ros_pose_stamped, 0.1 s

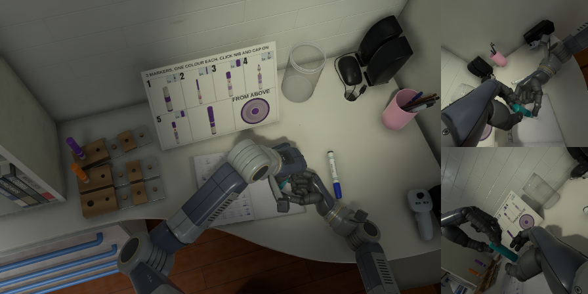R 477 27 96, 0 100 4, 100 0 2, 33, tips 15 23 124, 24 71 125, 6 71 125, -10 40 66, -21 39 59. L 478 31 153, -1 2 -100, -50 86 2, 11, tips 16 -31 124, 25 -58 126, 6 -57 125, -10 -43 57, -22 -42 51. Base. Camera 137 178 1132, 39 1 -92, 7 -100 1
right_pose: {position: {x: 0.4774, y: 0.0274, z: 0.0964}, orientation: {x: -0.486, y: -0.495, z: -0.513, w: 0.506}}
right_gripper: {position: 0.0334}
right_thumb: {thumb_x: 0.0150, thumb_y: 0.0226, thumb_z: 0.1242}
right_index: {index_x: 0.0238, index_y: 0.0712, index_z: 0.1251}
right_middle: {middle_x: 0.0065, middle_y: 0.0709, middle_z: 0.1254}
right_ring: {ring_x: -0.0099, ring_y: 0.0401, ring_z: 0.0664}
right_little: {little_x: -0.0210, little_y: 0.0387, little_z: 0.0594}
left_pose: {position: {x: 0.4777, y: 0.0313, z: 0.1532}, orientation: {x: 0.262, y: -0.965, z: -0.010, w: 0.001}}
left_gripper: {position: 0.0110}
left_thumb: {thumb_x: 0.0159, thumb_y: -0.0314, thumb_z: 0.1243}
left_index: {index_x: 0.0246, index_y: -0.0579, index_z: 0.1261}
left_middle: {middle_x: 0.0056, middle_y: -0.0570, middle_z: 0.1254}
left_ring: {ring_x: -0.0098, ring_y: -0.0430, ring_z: 0.0566}
left_little: {little_x: -0.0218, little_y: -0.0420, little_z: 0.0512}
base: {forward: 0.0000, left: 0.0000, turn_left: 0.000}

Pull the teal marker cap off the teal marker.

right_pose: {position: {x: 0.4772, y: 0.0275, z: 0.0965}, orientation: {x: -0.486, y: -0.495, z: -0.513, w: 0.506}}
right_gripper: {position: 0.0287}
right_thumb: {thumb_x: 0.0150, thumb_y: 0.0266, thumb_z: 0.1242}
right_index: {index_x: 0.0238, index_y: 0.0682, index_z: 0.1251}
right_middle: {middle_x: 0.0065, middle_y: 0.0659, middle_z: 0.1254}
right_ring: {ring_x: -0.0099, ring_y: 0.0402, ring_z: 0.0659}
right_little: {little_x: -0.0214, little_y: 0.0387, little_z: 0.0594}
left_pose: {position: {x: 0.4775, y: 0.0312, z: 0.1533}, orientation: {x: 0.262, y: -0.965, z: -0.010, w: 0.001}}
left_gripper: {position: 0.0000}
left_thumb: {thumb_x: 0.0159, thumb_y: -0.0404, thumb_z: 0.1213}
left_index: {index_x: 0.0228, index_y: -0.0507, index_z: 0.1238}
left_middle: {middle_x: 0.0066, middle_y: -0.0550, middle_z: 0.1244}
left_ring: {ring_x: -0.0108, ring_y: -0.0430, ring_z: 0.0556}
left_little: {little_x: -0.0213, little_y: -0.0418, little_z: 0.0518}
